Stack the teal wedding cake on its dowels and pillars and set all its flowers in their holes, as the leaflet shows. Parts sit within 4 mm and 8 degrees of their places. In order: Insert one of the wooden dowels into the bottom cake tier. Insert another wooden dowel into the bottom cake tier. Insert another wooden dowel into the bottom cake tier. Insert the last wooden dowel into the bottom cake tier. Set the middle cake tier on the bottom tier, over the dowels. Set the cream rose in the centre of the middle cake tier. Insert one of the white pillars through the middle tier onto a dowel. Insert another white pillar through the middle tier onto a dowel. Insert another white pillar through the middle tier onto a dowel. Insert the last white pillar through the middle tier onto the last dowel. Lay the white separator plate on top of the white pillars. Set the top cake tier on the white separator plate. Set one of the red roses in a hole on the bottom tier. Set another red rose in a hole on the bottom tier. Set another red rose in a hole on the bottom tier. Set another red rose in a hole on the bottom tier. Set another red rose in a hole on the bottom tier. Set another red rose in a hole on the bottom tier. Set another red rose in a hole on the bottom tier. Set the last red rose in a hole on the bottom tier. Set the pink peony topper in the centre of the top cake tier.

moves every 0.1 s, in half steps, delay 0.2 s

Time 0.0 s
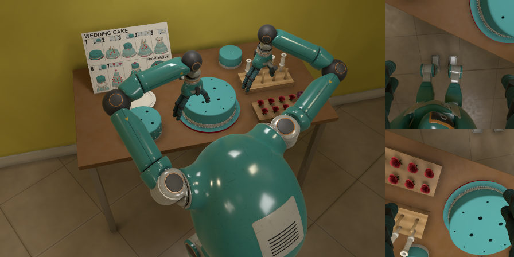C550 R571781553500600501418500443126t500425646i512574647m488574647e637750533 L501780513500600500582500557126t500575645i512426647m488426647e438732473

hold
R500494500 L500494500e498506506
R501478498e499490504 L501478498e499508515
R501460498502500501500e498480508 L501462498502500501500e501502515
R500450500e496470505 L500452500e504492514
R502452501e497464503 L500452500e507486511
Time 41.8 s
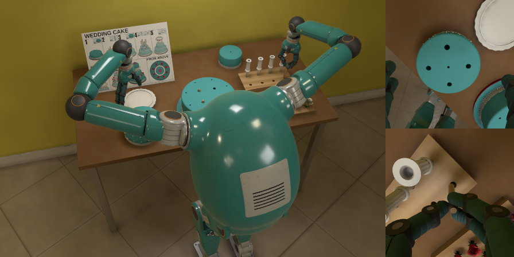C550 R616815622500600500587500451000t500491645i512505646m488509647e655741559 L434793547500600500547501588126t500575645i512426647m488426647e403743480

R390458458498464499500
R386468457500462500500
R384472456499462502500
R384474454497462501500e446514556
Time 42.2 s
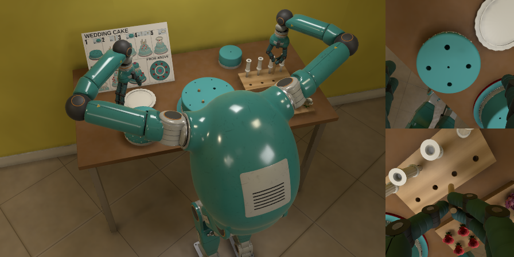C550 R597803614500600500596500471000t500491645i512505646m488509647e652741563 L434793547500600500547501588126t500575645i512426647m488426647e403743480

R383476454498462499500e437512559
R382480455500462500500
R382484455499462502500
R383488454497462501500
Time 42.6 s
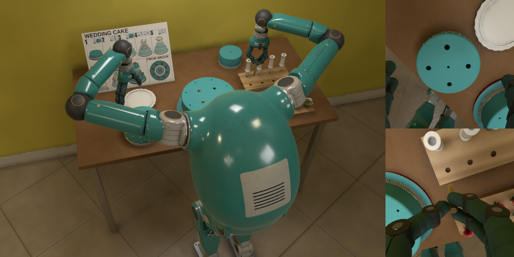C550 R572797604500600500600500500000t500491645i512505646m488509647e641745575 L434793547499600500547501588126t500575645i512426647m488426647e403743480

R381494453497462501500
R384502456499462502500
R393510459499466502500e400510531
R416512467500472500500
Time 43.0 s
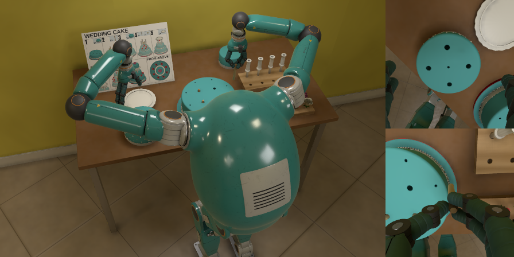C550 R547794594500600500596500529000t500491645i512505646m488509647e620749587 L434793547499600500547501588126t500575645i512426647m488426647e403743480

R444510478500480500500
R470508488499490502500
hold
hold
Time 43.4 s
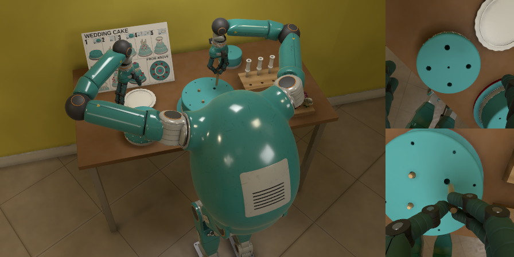C550 R528796587501600500587499548000t500491645i512505646m488509647e602751592 L434793547500600500547501588126t500575645i512426647m488426647e403743480

R500500500
hold
R497506501501500498500e492512504 Le499514502
R495516503502500492500
